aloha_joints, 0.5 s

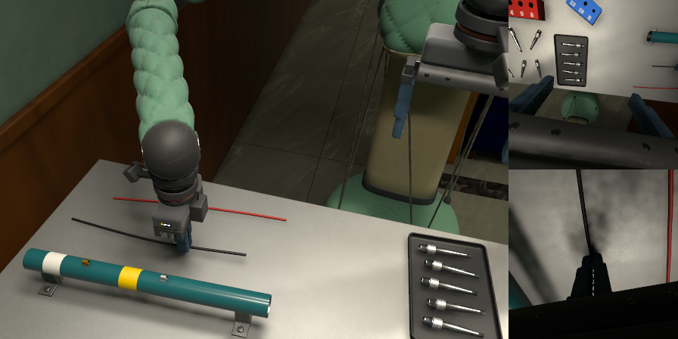R joints 83 44 -91 79 -94 83 -64, 918 -343 874, 0 0 -100, -99 -16 0, 4. L joints 99 22 -82 77 -85 103 -124, 893 24 1192, 0 0 -100, 0 -100 0, 110. Torso joints 654. Camera 1381 -28 1515, -70 -28 -65, -37 93 1
[1.735, 0.382, -1.429, 1.345, -1.475, 1.797, -2.158, 1.00, 1.454, 0.776, -1.594, 1.382, -1.639, 1.448, -1.121, 0.04, 0.654]

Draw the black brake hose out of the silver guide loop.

[1.735, 0.382, -1.428, 1.344, -1.474, 1.798, -2.158, 1.00, 1.457, 0.772, -1.615, 1.374, -1.632, 1.432, -1.124, 0.20, 0.653]
